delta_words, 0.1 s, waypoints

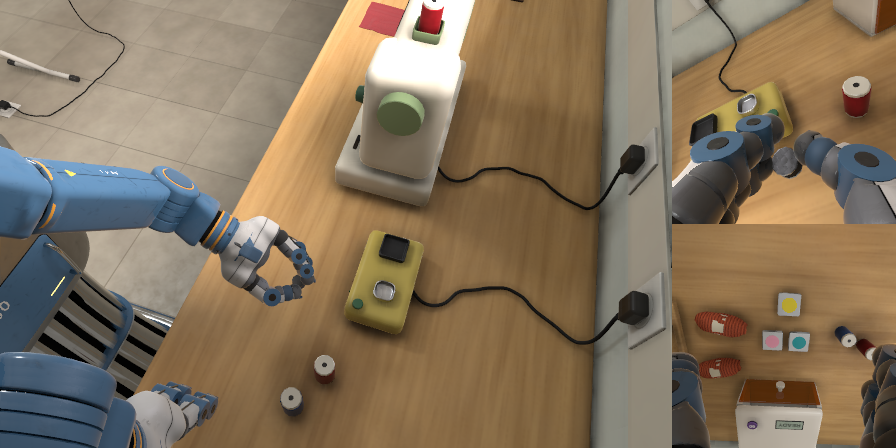R -162 498 44, 0 100 0, 32 0 95, 115, tips 0 -72 116, 15 70 117, -15 70 117. L -53 647 317, 81 50 -30, -50 32 -80, 10, tips 0 18 116, 15 -9 119, -15 -19 118. Camera 766, 1 84 54, 100 -1 0

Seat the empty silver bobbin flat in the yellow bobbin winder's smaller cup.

R away 1 L right 22 down 1 away 11 cw 1 close 1t500500500i500500500m500503499
